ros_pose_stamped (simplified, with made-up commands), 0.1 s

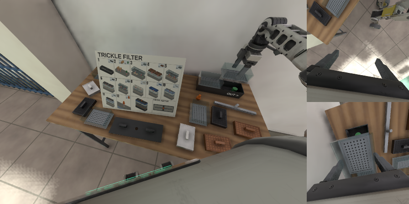R 454 -592 149, 0 0 -100, -86 51 0, 89. L 260 390 282, 0 0 -100, -100 0 0, 110. Base. Head -15 54. Camera 111 -19 511, 57 -15 -81, -26 -97 0
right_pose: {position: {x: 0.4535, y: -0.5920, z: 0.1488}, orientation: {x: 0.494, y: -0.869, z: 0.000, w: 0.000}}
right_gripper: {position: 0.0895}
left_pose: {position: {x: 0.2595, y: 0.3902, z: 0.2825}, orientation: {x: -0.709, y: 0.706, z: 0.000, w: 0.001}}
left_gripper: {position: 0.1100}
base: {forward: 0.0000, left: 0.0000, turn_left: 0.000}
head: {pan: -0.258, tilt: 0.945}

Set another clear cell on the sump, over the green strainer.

right_pose: {position: {x: 0.4349, y: -0.6020, z: 0.1422}, orientation: {x: 0.494, y: -0.869, z: -0.001, w: 0.000}}
right_gripper: {position: 0.0794}
left_pose: {position: {x: 0.2595, y: 0.3903, z: 0.2825}, orientation: {x: -0.709, y: 0.706, z: 0.000, w: 0.001}}
